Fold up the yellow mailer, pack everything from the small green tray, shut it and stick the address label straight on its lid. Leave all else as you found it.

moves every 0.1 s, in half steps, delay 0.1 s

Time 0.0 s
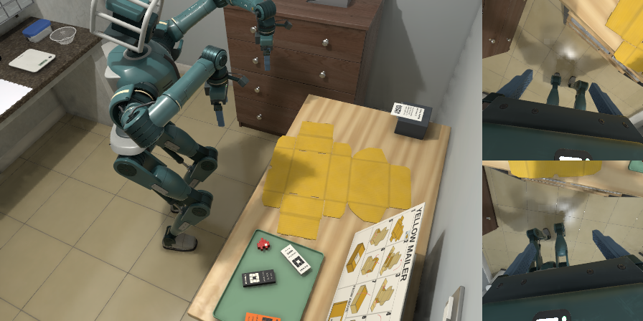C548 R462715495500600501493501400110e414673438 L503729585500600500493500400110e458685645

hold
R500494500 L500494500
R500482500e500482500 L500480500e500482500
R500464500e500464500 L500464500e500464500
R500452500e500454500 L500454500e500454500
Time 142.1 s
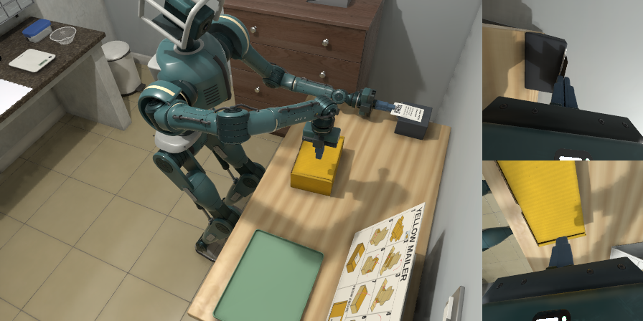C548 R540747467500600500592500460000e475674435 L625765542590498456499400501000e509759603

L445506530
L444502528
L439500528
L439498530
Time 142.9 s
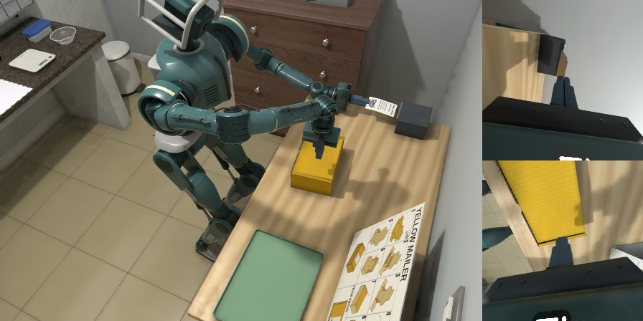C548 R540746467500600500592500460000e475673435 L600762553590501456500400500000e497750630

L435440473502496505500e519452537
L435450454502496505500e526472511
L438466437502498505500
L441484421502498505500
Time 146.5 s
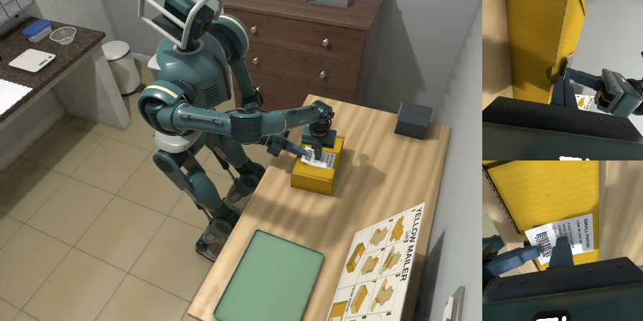C548 R542764481504600499594496465000e483682443 L531762485589532467530405489000e483772574

hold
hold
R500510500 L498492499499500497512
R500508500 L501488503
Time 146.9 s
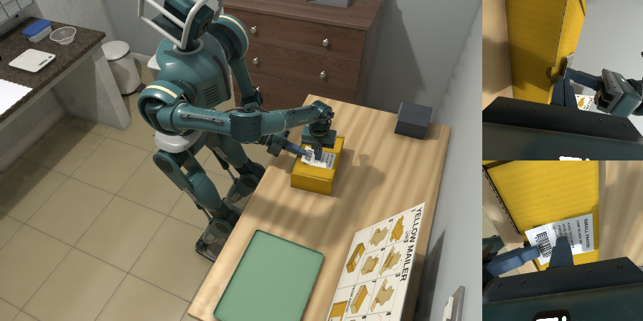C548 R542764481503600499594496465000e483682443 L531762485589532467530405489000e483772574

L509488519
L517496540
L525500553
L526502555
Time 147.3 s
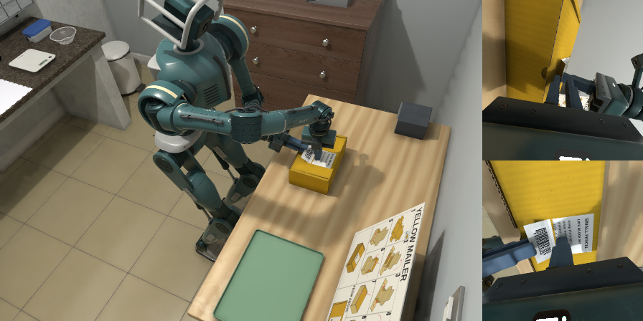C548 R542765482504600499594496465000e483682443 L534760492589531466529405489012e485773580

L523504547
L519508537
L513514521
R502504496500500500513 L506520507
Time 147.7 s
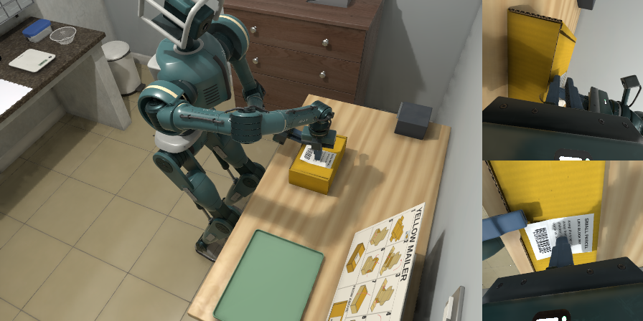C548 R542765482504600499594496465000e483682443 L538762500589531466529405489012e486772589

hold
L500514500
hold
R496504500499500502515
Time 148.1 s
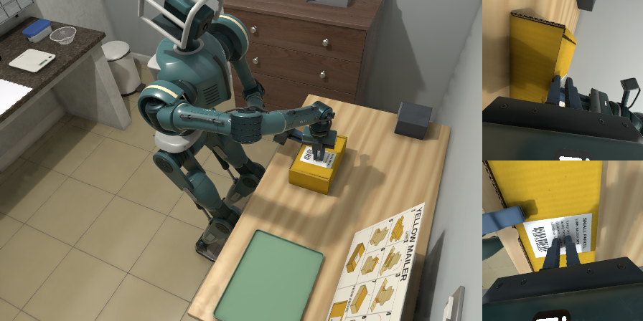C548 R543765481504600499593496465012e483682443 L538762500589529466528404490011e485772589

hold
hold
hold
R497504501500500500514
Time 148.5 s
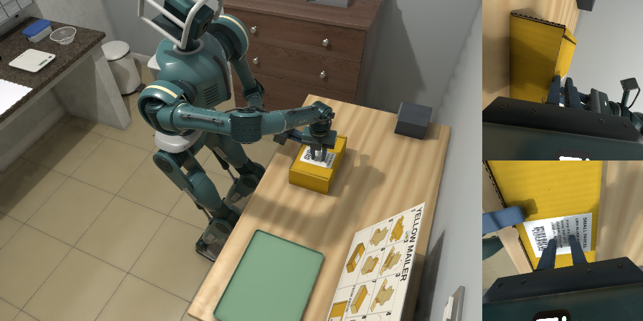C548 R543764481504600499593496465027e483682443 L538762500589529466528404490011e485772589

hold
hold
hold
R497506501499498502514
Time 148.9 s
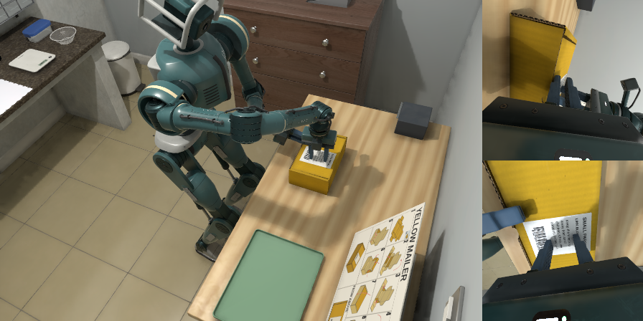C548 R543764481504600499593495464040e483682443 L538762500589529466528404490011e485772589

hold
R495506502
hold
R495506502501500503515
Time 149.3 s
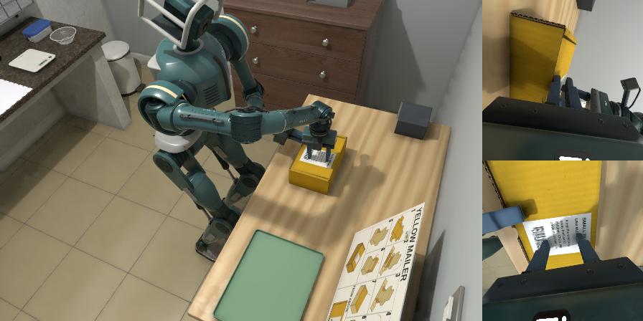C548 R543764481504600498594495465053e483682443 L538762500589529466528404490011e485772589

hold
hold
hold
R497504501500500500514
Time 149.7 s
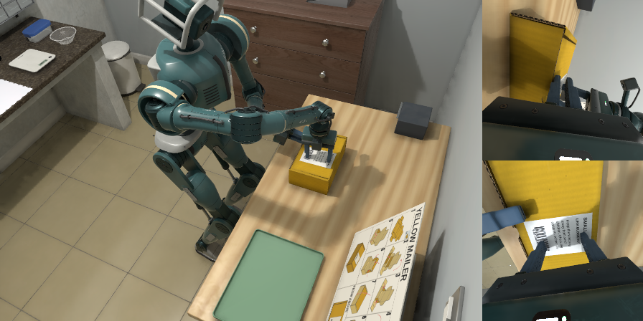C548 R543765481504600499593496465067e483682443 L538762500589529466528404490011e485772589

hold
hold
hold
R499504502499498502514
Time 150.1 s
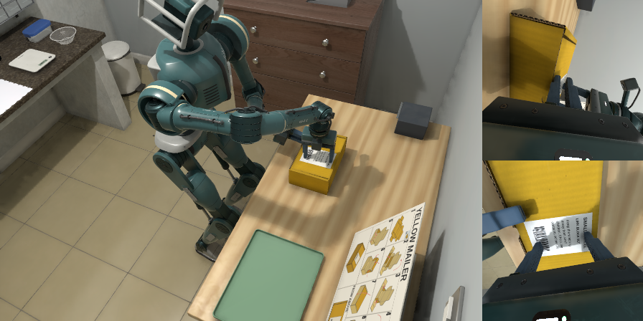C548 R543764481504600499593496464080e483682442 L538762500589529466528404490011e485772589

hold
R497504501500500500500
hold
R500506500
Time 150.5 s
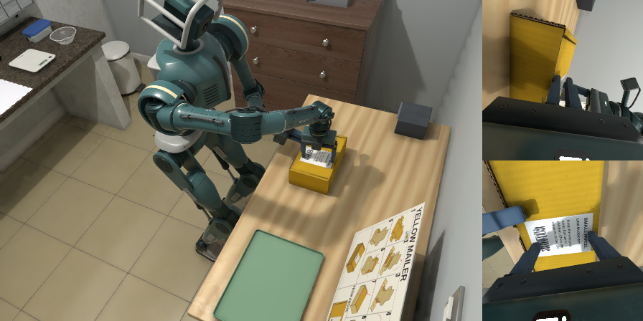C548 R542765481504600499593496465094e483682443 L538762500589529466528404490011e485772589

R500508500
R500510500
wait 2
R498486499 L505492504503500503503
R496460494 L512472512503496503516e515498491
R484440471 L527458534501490503500e519496497
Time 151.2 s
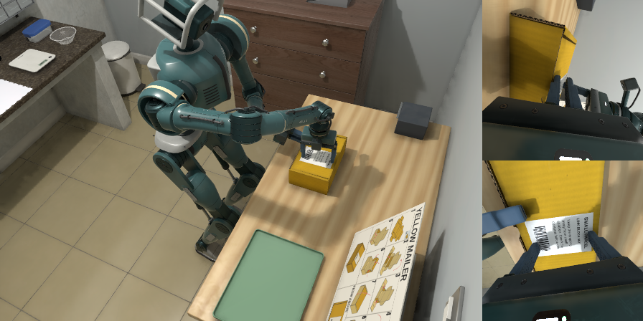C548 R542763481503600499594497465094e482680442 L539761501589531467529405489018e487772589

R468438449 L540460557499482502517e516494509
R459446434 L550464570500478500500
R455454430e441466445 L553466572500478500516
R452458426e438470448 L553468574500478500500
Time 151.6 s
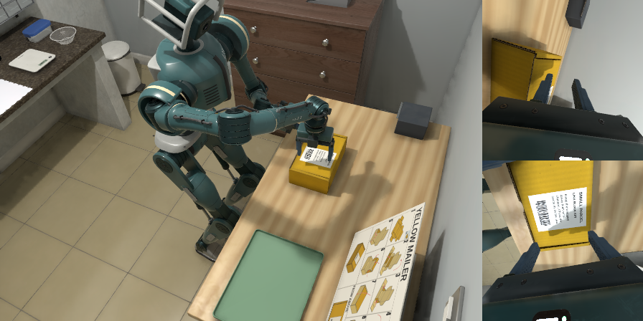C548 R535750470504600499594496465094e471672430 L548752514593531479531405493043e490771592

R452458426e434476451 L550470570500478500512
R454456427e433480455 L543472561501480498500
R455458430e435484460 L535478549501484498500
R460464438 L520488529500490500500
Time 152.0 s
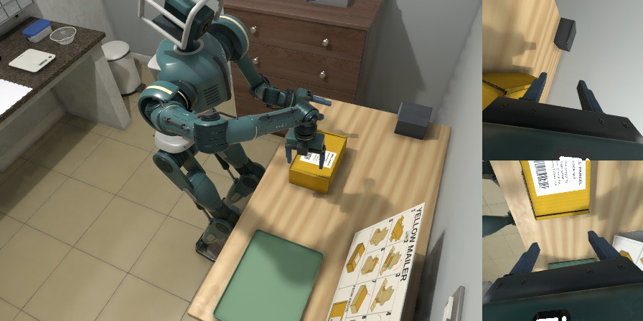C548 R525741454504600499594496465094e456668420 L557746528595531492531405498060e494769595

R469472451 L506496511
R484484473
R495496491
hold
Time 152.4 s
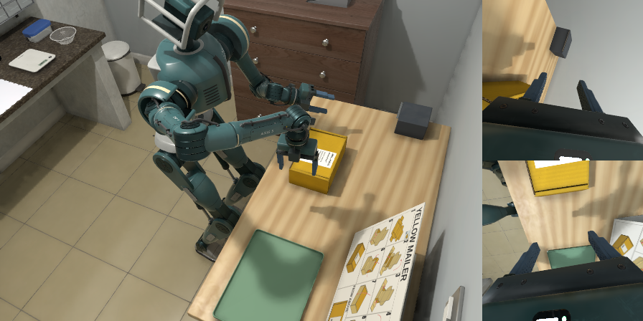C548 R519736445504600499594496465094e450667417 L559745530595531495531405499060e494769595

hold
hold
hold
hold
